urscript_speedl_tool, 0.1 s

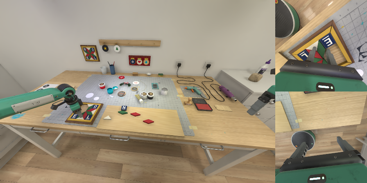R 536 301 250, 0 100 0, 100 0 -3, 110. L -414 530 425, 0 100 0, -63 0 77, 36. Base. Camera 563, 0 61 79, 100 0 0

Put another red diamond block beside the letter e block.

speedl(in_tool([0.000, 0.000, 0.000, 0.00, 0.00, 0.00]), a=5) # right
rq_move(0) # right
speedl(in_tool([-0.003, 0.000, -0.018, 0.00, 0.00, 0.00]), a=5) # left
rq_move(154) # left
set_base([0.000, 0.000, 0.00])
